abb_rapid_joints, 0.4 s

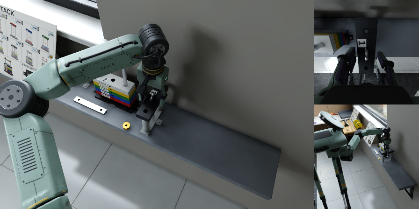R joints -48 106 75 99 -108 -101 -46, 712 -33 157, 0 0 -100, -15 -99 0, 60. Torso joints 598. Base. Camera 262 -176 806, 54 15 -83, 30 -95 2
MoveAbsJ [-48.2,105.5,75.5,99.0,-107.9,-101.1,-46.1], vmax, fine, tool0;
g_MoveTo 59.9;
Set_torso [598.0];
Set_base [0.0,0.0,0.0];

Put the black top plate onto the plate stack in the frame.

MoveAbsJ [-48.6,105.1,77.0,100.1,-107.3,-99.5,-46.2], vmax, fine, tool0;
Set_base [0.0,0.2,0.0];
